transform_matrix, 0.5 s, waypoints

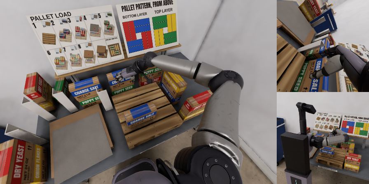R 542 -132 260, 27 9 -96, 22 96 16, 74, tips 13 -4 105, 17 83 106, 3 83 106, -10 83 102. Base. Head -23 53. Camera 119 -31 727, 56 -23 -80, -39 -92 0
matrix: -0.936 0.221 0.273 0.542 0.254 0.963 0.092 -0.132 -0.242 0.155 -0.958 0.260; gripper: 0.074; thumb: 0.013 -0.004 0.105; index: 0.017 0.083 0.106; middle: 0.003 0.083 0.106; ring: -0.010 0.083 0.102
base: 0.000 0.000 0.000
head: -0.401 0.921

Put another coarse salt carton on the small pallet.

matrix: -0.587 0.796 0.147 0.609 0.804 0.594 -0.004 -0.124 -0.091 0.116 -0.989 0.276
